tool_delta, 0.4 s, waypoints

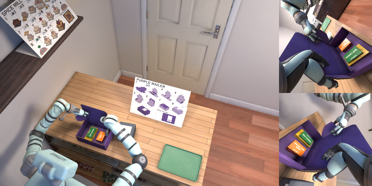R -262 1377 814, 17 96 24, -81 0 59, 45, tips 12 -1 104, 17 52 106, 4 59 105. L -440 1375 881, 3 95 30, -99 0 10, 45, tips 12 1 104, 17 -53 105, 4 -59 105. Base. Camera 2446, -2 79 62, 100 3 0

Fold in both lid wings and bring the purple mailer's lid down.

R508502495496502486490t501501500i500491500m500492500 L508498495504502514492t501499500i500508500m500506500 B500500500
